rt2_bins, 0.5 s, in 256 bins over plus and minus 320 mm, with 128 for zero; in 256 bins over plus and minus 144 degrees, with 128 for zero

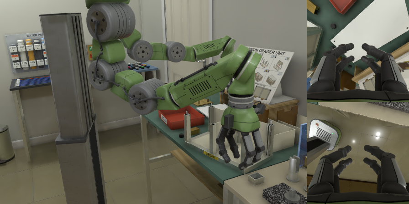R 407 -452 235, 0 0 -100, 54 -84 0, 29, tips 18 -23 147, 18 23 147, -18 23 147, -18 -23 146. L 610 370 178, -1 -1 -100, 44 90 -1, 18, tips 19 17 146, 18 -17 146, -18 -17 146, -18 17 146. Base. Camera 175 -1113 621, 2 95 -30, 100 -4 -6

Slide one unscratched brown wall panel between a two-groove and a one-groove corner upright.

0 128 128 128 128 128 128 195 128 128 128 128 128 128 128 128 128 128 128 128 103 178 127 128 128 139 218 128 128 128 128 128 128 128 128 128 128 128 128 128 128 128
